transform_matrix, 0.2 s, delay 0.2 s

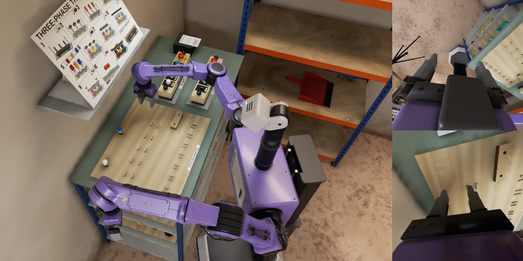R 469 -511 123, -1 0 -100, -90 44 1, 46. L 564 160 320, 0 0 -100, 0 -100 0, 94. Base. Camera 389 601 1397, -9 -58 -81, -99 11 3
right matrix: -0.438 -0.899 -0.010 0.469 -0.899 0.438 0.002 -0.511 0.002 0.010 -1.000 0.123; gripper: 0.046
left matrix: 1.000 0.000 0.001 0.564 0.000 -1.000 0.001 0.160 0.001 -0.001 -1.000 0.320; gripper: 0.094
base: 0.000 0.000 0.000

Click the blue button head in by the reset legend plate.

right matrix: -0.437 -0.899 0.000 0.583 -0.899 0.437 -0.002 -0.438 0.002 -0.001 -1.000 0.096
left matrix: 1.000 0.000 0.000 0.564 0.000 -1.000 0.000 0.161 0.000 0.000 -1.000 0.320
